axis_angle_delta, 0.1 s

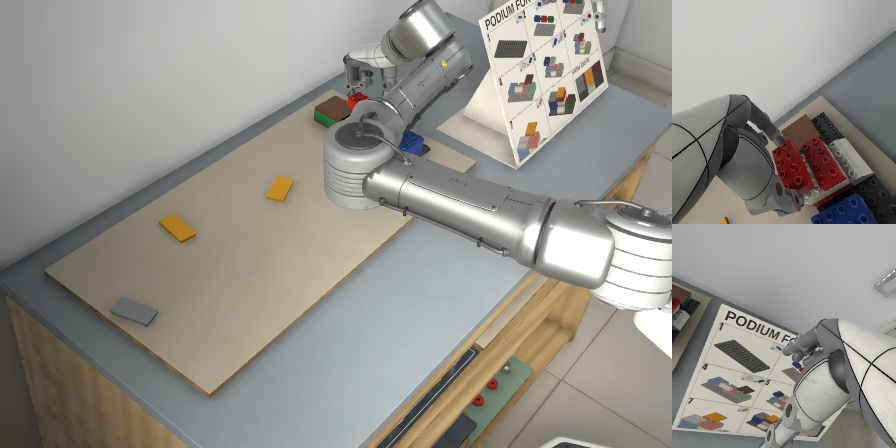R 610 -177 299, 0 0 -100, 100 0 0, 104, tips 9 -10 133, 25 112 135, 7 113 135, -11 113 131. L 760 150 111, 0 0 -100, -96 -28 0, 38, tips 12 -14 134, 16 -88 135, 7 -48 68, -11 -47 60. Base. Camera -295 985 979, 60 -45 -66, -54 -84 9

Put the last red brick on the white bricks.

right position: 0.0 0.0 0.0
left position: 0.0 0.0 -1.3; rotation: 0.97 0.16 -0.17 0.1; gripper: 2.3; thumb: 0.0 -1.6 -0.2; index: 0.1 1.6 -0.2; middle: 0.0 0.0 0.0; ring: 0.0 0.1 0.0
